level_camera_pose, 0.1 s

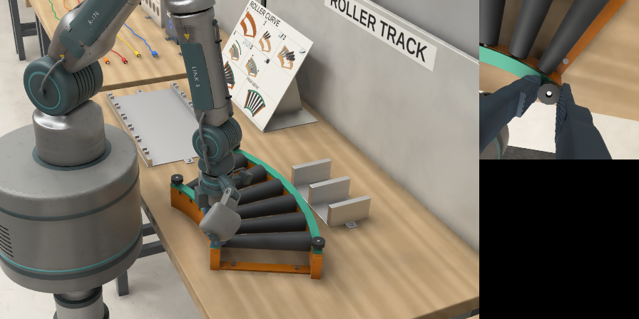R -24 901 1139, 1 100 0, 34 0 -94, 26. Base. Camera 1838, 1 52 85, 100 -3 0
R494725535501600500534500406026 B500500500

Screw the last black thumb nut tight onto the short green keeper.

R492725535500600500492500400000
